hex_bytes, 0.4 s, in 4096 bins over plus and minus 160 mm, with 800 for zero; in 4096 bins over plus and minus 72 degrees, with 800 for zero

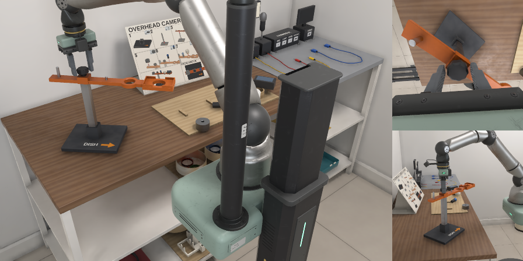R -378 525 1150, 0 100 0, 79 0 62, 47. Base. Camera 809, -1 56 83, 100 1 0

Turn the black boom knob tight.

8038058068037FDDA2C20800800800
